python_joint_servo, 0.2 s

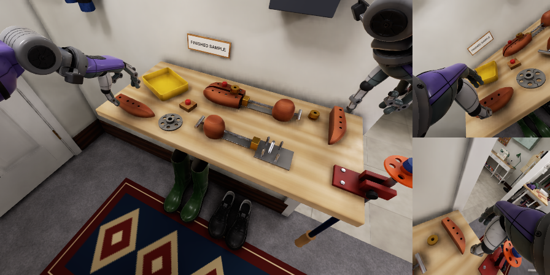R joints 134 44 -103 94 -110 105 -53, 570 -283 130, 6 5 -100, 18 -98 -4, 62, tips 15 8 124, 24 85 126, 6 86 125, -10 40 66. L joints 103 73 -78 98 80 -39 6, 590 324 72, 18 -7 -98, -92 35 -19, 62, tips 15 -8 124, 24 -85 125, 6 -86 125, -10 -41 66. Torso joints 378. Base. Camera 179 14 404, 65 12 -75, 18 -98 0
right.servo_j([2.340, 0.771, -1.797, 1.645, -1.924, 1.829, -0.931])
right.gripper.move(0.062)
right.move_thumb(0.015, 0.008, 0.124)
right.move_index(0.024, 0.085, 0.126)
right.move_middle(0.006, 0.086, 0.125)
right.move_ring(-0.010, 0.040, 0.066)
left.servo_j([1.806, 1.271, -1.356, 1.712, 1.396, -0.682, 0.107])
left.gripper.move(0.062)
left.move_thumb(0.015, -0.008, 0.124)
left.move_index(0.024, -0.085, 0.125)
left.move_middle(0.006, -0.086, 0.125)
left.move_ring(-0.010, -0.041, 0.066)
torso.move(0.378)
base.move(0.000, 0.000, 0.000)

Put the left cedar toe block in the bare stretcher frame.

right.servo_j([2.253, 0.706, -1.808, 1.486, -1.919, 1.831, -0.760])
right.move_middle(0.007, 0.085, 0.125)
left.servo_j([1.765, 1.266, -1.366, 1.677, 1.421, -0.620, 0.056])
left.move_index(0.024, -0.085, 0.126)
left.move_middle(0.006, -0.085, 0.125)
torso.move(0.380)
